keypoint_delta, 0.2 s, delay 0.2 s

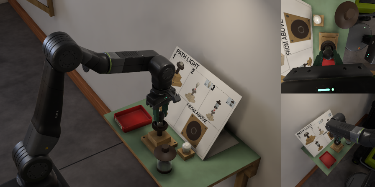R 79 1015 1143, 0 100 1, -76 0 -65, 33. Camera 1167, 0 62 78, 100 0 0

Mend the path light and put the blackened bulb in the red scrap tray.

R499496499460501511542501490
